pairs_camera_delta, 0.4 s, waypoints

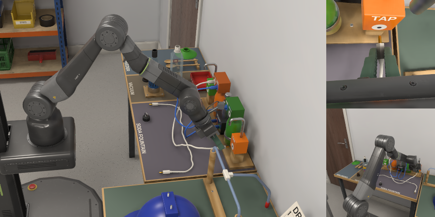R 216 140 1688, 54 74 41, 18 37 -91, 12. Base. Camera 1209, 3 -80 -60

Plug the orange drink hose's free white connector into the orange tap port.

position x=+15 y=-2 z=+1 rotation rx=-0.1 ry=-0.1 rz=+0.1 grip=-11 | base forward=+0 left=+0 turn_left=+0.0
